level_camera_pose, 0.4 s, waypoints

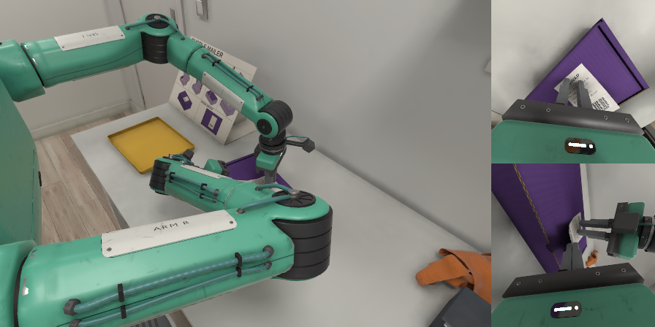R 4 557 543, 83 47 29, 41 -88 25, 0. L 84 573 587, 5 100 1, -40 3 -91, 16. Base. Camera 660, 1 65 76, 100 -2 0
R501639386583547529541412525000 L521643397505600501460503409016 B500500500

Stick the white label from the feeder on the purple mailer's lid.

R501640386583547529541412525010 L521645397
